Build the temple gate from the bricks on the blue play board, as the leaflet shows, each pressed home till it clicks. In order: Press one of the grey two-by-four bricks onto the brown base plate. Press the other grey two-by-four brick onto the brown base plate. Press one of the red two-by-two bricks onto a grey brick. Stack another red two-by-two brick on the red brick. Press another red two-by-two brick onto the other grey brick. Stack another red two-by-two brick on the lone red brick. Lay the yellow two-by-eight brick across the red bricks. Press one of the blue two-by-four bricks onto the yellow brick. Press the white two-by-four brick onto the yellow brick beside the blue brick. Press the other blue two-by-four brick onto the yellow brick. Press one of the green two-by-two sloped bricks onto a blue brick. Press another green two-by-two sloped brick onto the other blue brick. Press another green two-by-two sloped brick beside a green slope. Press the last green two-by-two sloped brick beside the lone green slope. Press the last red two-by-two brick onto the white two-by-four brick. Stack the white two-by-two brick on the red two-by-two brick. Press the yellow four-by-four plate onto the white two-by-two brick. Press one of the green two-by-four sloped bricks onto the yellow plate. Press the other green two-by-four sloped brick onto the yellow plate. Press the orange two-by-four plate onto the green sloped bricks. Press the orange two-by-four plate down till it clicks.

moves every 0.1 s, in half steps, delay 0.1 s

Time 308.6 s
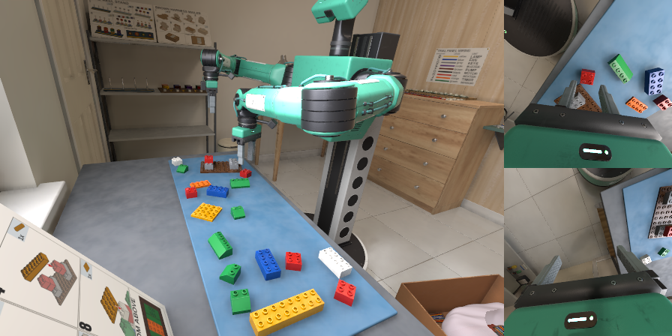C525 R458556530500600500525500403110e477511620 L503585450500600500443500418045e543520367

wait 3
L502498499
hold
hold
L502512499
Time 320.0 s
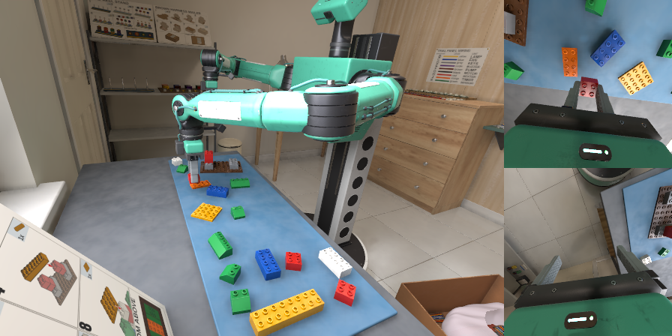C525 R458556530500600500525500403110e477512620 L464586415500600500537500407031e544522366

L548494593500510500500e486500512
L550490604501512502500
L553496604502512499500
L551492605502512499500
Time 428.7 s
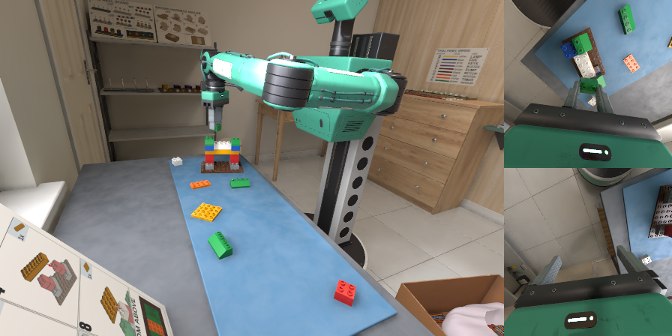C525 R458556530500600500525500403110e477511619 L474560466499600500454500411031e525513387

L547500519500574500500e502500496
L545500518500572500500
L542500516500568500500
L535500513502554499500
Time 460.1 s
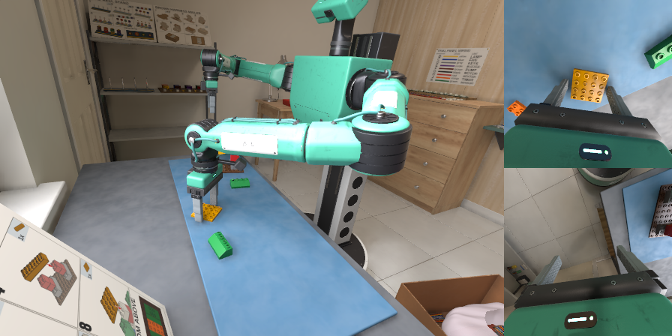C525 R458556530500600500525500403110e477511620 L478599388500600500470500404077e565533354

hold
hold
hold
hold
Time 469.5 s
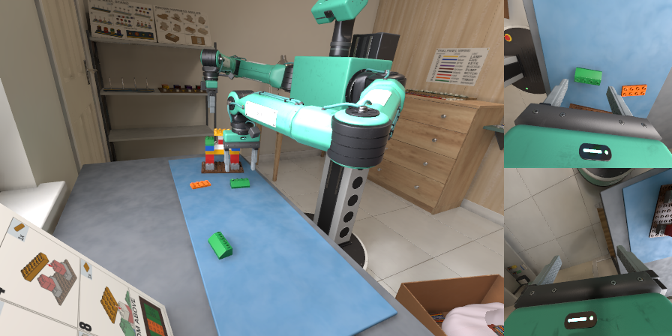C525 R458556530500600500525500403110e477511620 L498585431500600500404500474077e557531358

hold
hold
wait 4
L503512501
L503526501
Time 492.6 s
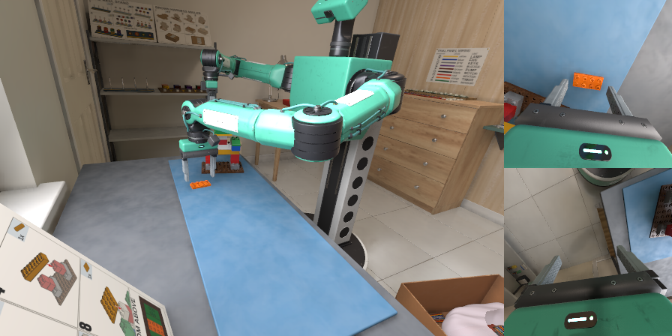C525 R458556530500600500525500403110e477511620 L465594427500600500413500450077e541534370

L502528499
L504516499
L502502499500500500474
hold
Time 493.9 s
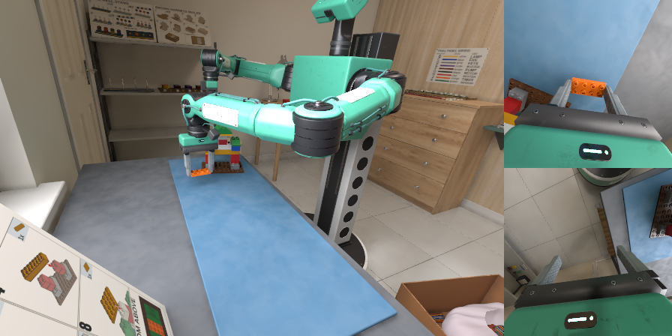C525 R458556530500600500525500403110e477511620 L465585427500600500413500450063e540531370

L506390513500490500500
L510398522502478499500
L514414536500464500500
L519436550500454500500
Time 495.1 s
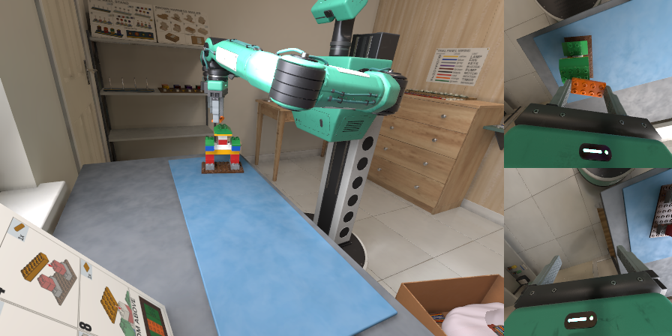C525 R458556530500600500525500403110e477511620 L477550459500600499500499400063e528510382

L512512521503478501500
L507520507503490501500
L503514501
hold
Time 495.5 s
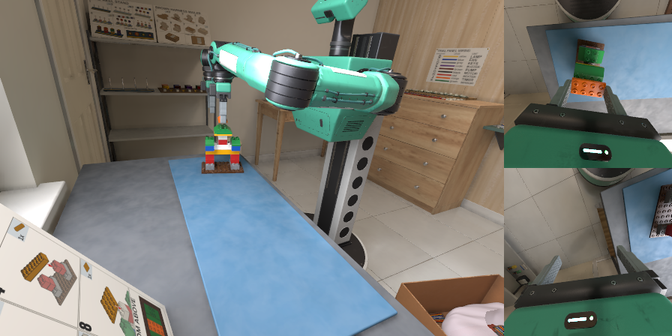C525 R458556530500600500525500403110e477511619 L479553464500600500518500402063e527512385

L503498501
hold
hold
hold
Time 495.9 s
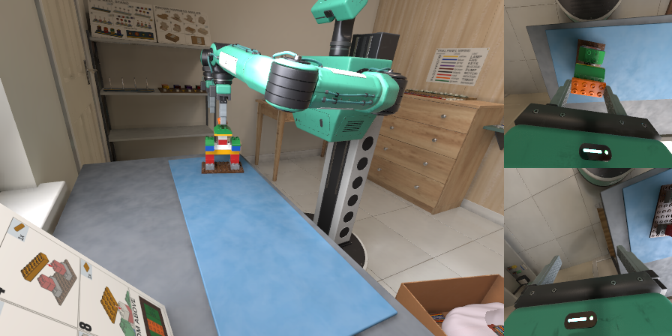C525 R458556530500600500525500403110e477511620 L479553465500600500518500402063e527512385

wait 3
L503510498
L504520499499500498500
L504516499
L502508499
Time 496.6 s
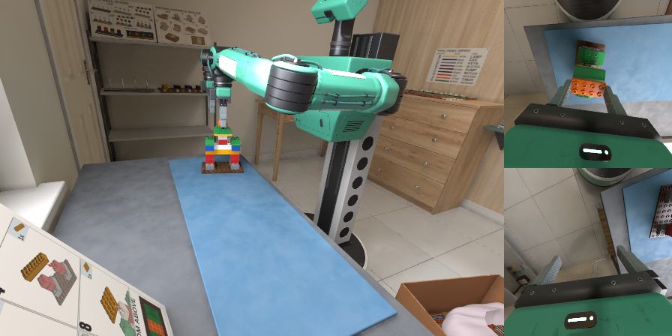C525 R458556530500600500525500403110e477511620 L480556465501600500518500402063e526513385

hold
hold
hold
L499500498
L501500497
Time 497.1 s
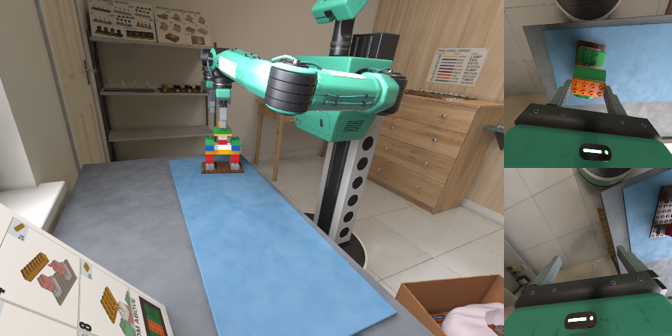C525 R458556530500600500525500403110e477511620 L479557465501600500518499402063e526514385

L505500497
L506500498
L506500501
L504500502
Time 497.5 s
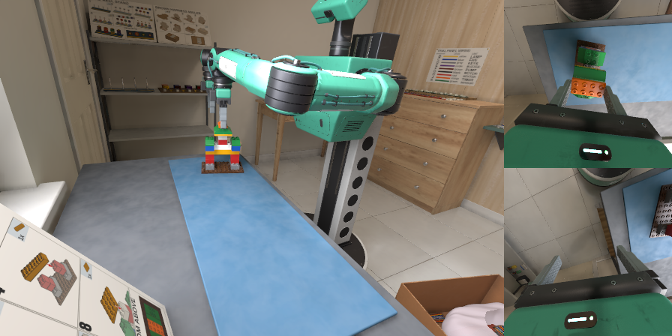C525 R458556530500600500525500403110e477511619 L480557464501600500518500402063e527514385

L502500503
L501500502
L499500498
L501504497
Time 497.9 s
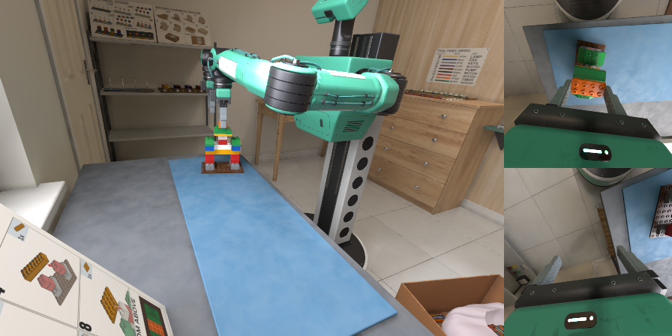C525 R458556530500600500525500403110e477511619 L479557465501600499518499402063e526514385

L503508498
L504516499
L503526498
L503526498
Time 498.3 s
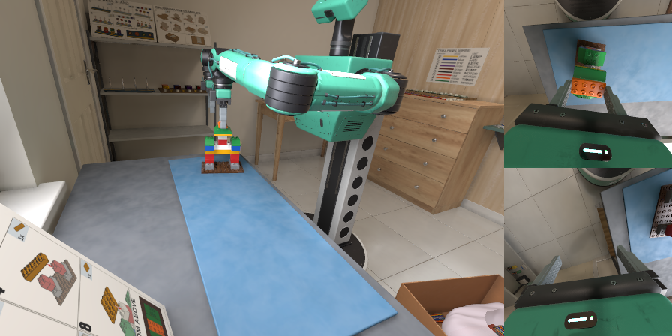C525 R458556530500600500525500403110e477511620 L480557465500600500518500402063e526514385

hold
hold
L503510498500500500500
L502500499
L502498499
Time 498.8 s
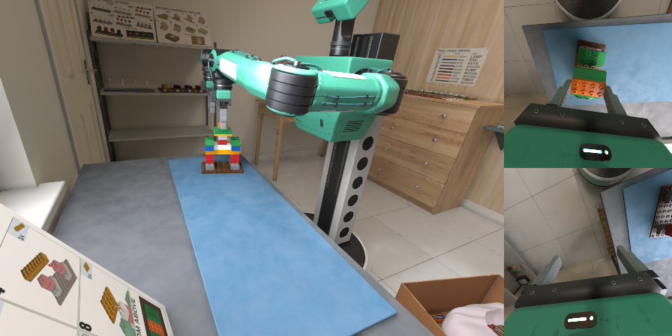C525 R458556530500600500525500403110e477511619 L480558465500600500518500402063e527515385

L503498498500500500511
hold
L503498501
L503498501
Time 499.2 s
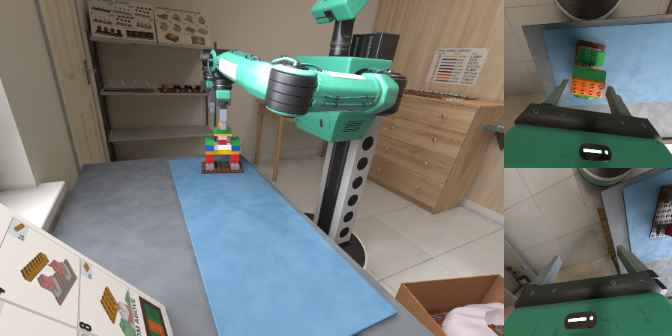C525 R458556530500600500525500403110e477511619 L480558464501600500518500402074e527515384

hold
L502488499
L502480499
L503476501
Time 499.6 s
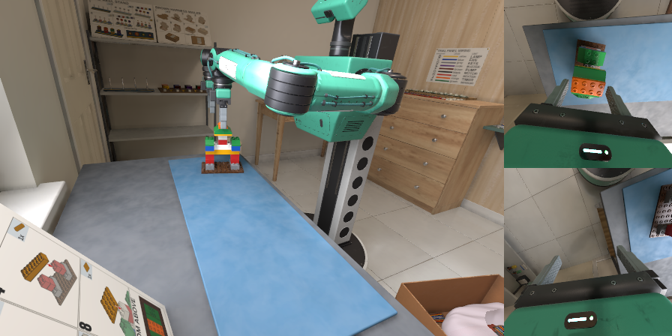C525 R458556530500600500525500403110e477511620 L479556464501600500518500402074e526514385

L503478501
L502486499
L501494497501500502500
hold
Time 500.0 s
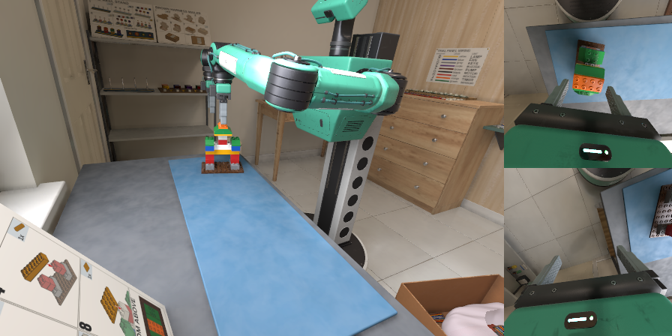C525 R458556530500600500525500403110e477511620 L479553465501600500518500402074e526512385

L502498499498500501460
L503498501498500501460
L503498501500500500460
L503500498500500500461
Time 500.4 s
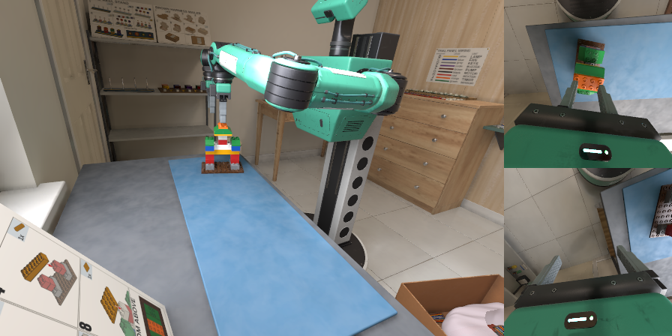C525 R458556530500600500525500403110e477511620 L479553465500600499518499402029e526512385

hold
hold
L503502501
L503510501
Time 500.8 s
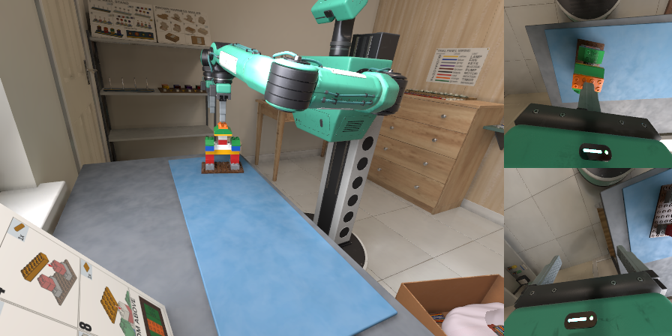C525 R458556530500600500525500403110e477511620 L479553464500600499518499402000e526512385

L502518499
L503520498
L503520498
L503528498
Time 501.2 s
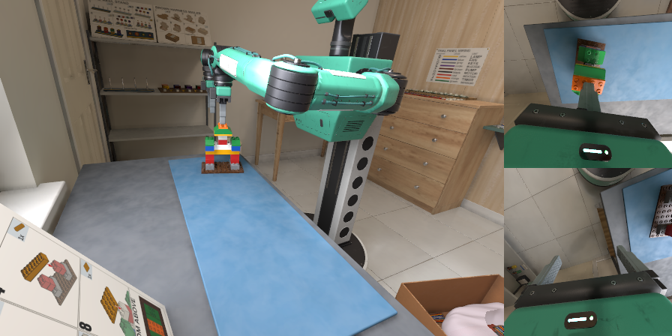C525 R458556530500600500525500403110e477511620 L479555464499600500518500402000e526514385

L505532497
hold
L503532498501500497500
hold
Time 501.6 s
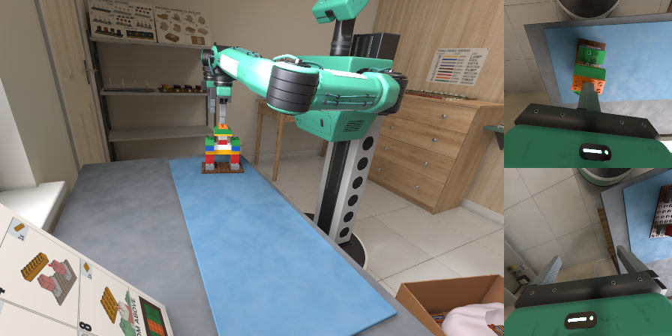C525 R458556530500600500525500403110e477511619 L479555464499600500518500402000e527514385

hold
L503516498500500500500e500502500
L503500498e502490499
L503482498e502488499
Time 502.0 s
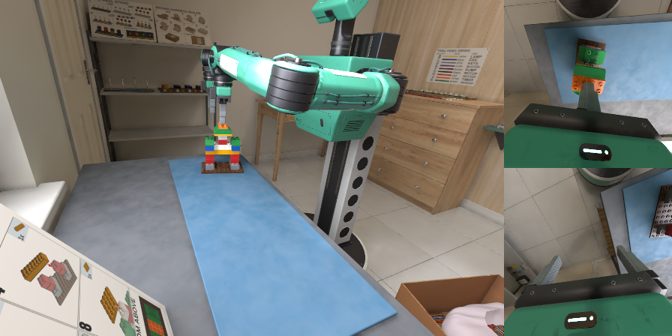C525 R458556530500600500525500403110e477511619 L479555464499600500518500402000e527513384

L504466499
L513452498
L527450497
L548454492e518464483
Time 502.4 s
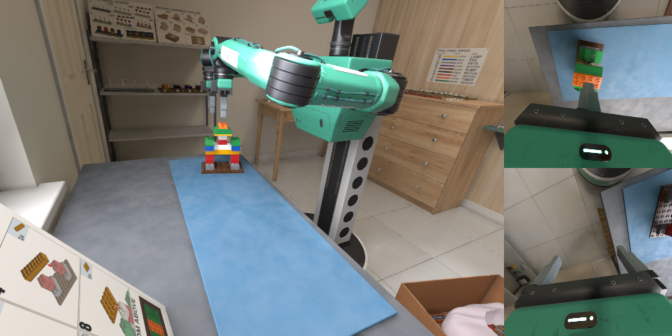C525 R458556530500600500525500403110e477511619 L481548464499600500518500402000e527510384

L567458489500500500540e532446472
L587456486500500500540e539452465
L598454485501500497540e539468465
L595458485501500497540
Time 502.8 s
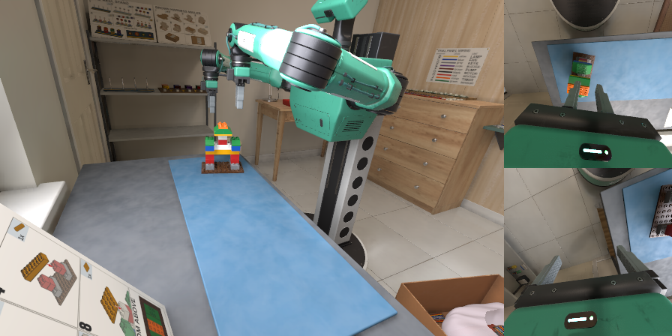C525 R458556530500600500525500403110e477511620 L497538462499600500518500402041e534500378

L583462488499500498540
L563470490499500498540
L542482494502500499522
L522490497
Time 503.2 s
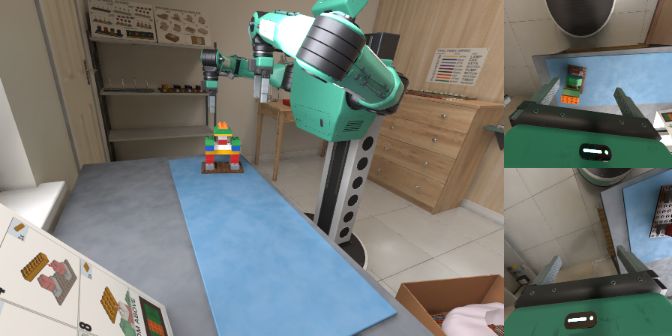C525 R458556530500600500525500403110e477511620 L512531459499600500518500402110e541494373

L509496499
L504500499499500498500
L502500499
L502498499
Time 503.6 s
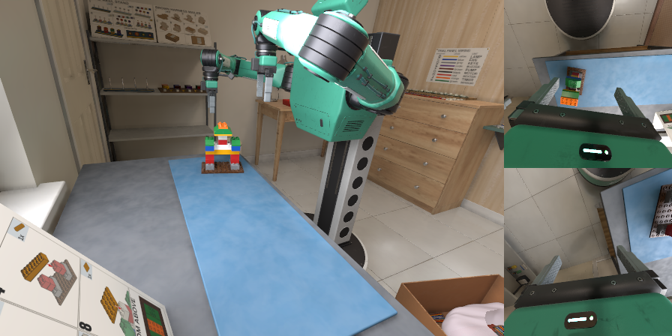C525 R458556530500600500525500403110e477511620 L514530459500600500518500402110e542494372

hold
hold
hold
hold
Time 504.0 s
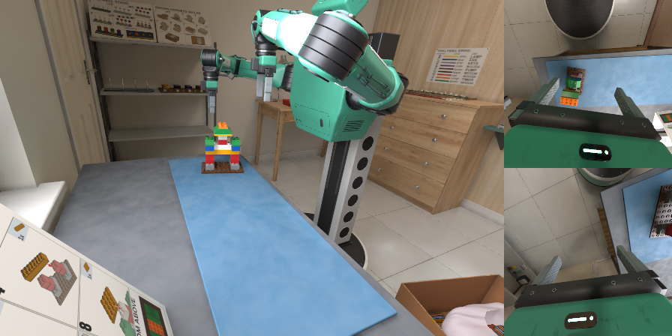C525 R458556530500600500525500403110e477511620 L514530459500600500518500402110e542494372

hold
hold
hold
hold
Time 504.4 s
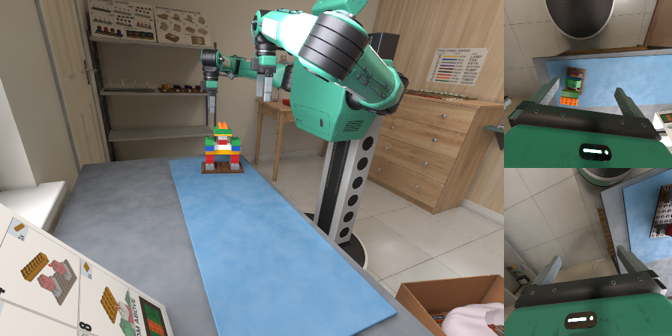C525 R458556530500600500525500403110e477511620 L514530459500600500518500402110e542494372

done
